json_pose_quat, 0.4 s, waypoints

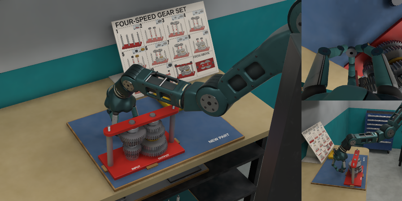R 379 438 59, 0 0 -100, -73 -68 0, 23, tips 0 -20 152, 16 9 151, -18 10 151. Base. Camera -778 336 989, 82 0 -58, 2 -100 2
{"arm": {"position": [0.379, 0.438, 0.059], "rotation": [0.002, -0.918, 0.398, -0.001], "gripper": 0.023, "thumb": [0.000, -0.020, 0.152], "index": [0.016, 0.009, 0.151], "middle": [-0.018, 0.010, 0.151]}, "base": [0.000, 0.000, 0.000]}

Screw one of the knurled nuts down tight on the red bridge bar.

{"arm": {"position": [0.307, 0.450, 0.174], "rotation": [-0.002, -0.939, 0.343, 0.001], "gripper": 0.009, "thumb": [0.000, -0.005, 0.144], "index": [-0.002, -0.001, 0.141], "middle": [0.000, 0.000, 0.141]}}
